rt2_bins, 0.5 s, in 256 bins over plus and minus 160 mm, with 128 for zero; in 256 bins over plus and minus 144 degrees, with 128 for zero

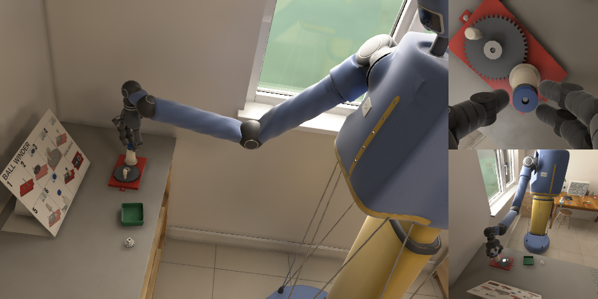R 918 -403 129, 0 1 -100, 60 -80 0, 31, tips 0 -27 176, 15 27 178, -15 26 178. Base. Camera 724 1002 1237, -11 -78 -61, -99 3 14

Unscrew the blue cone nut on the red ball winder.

0 130 129 127 128 128 73 202 128 128 128 128 128 128 128 128 128 128 128 128
